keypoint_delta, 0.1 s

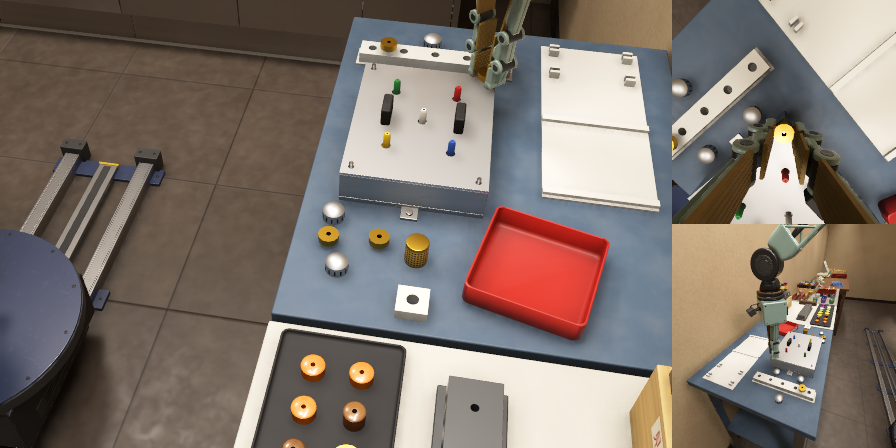R 236 703 955, 0 100 0, 52 0 -85, 25. Camera 782, 1 74 67, 100 -1 0

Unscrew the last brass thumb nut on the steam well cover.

R500500500501500488499500512
